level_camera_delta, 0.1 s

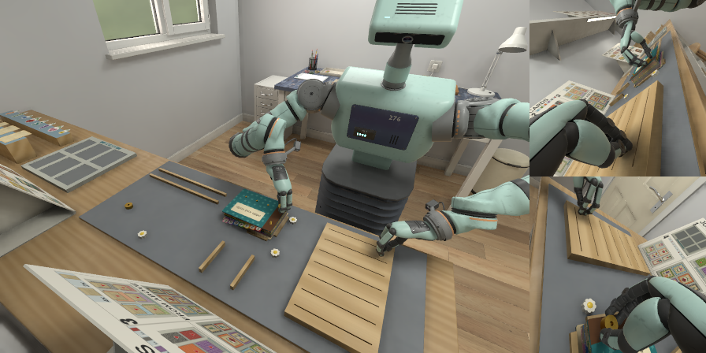R 55 470 519, 0 100 0, 21 0 -98, 13, tips 13 25 104, 21 50 105, 5 51 105. L 282 488 389, -41 91 -4, 91 41 8, 0, tips 11 -41 101, 17 -38 104, 3 -40 104. Base. Camera 1345, 1 58 81, 100 -2 0

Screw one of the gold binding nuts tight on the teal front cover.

R499501499500500500487t500505499i499497499m500498499 L500503499500500500500t506473482i497519488m501511494 B500500500
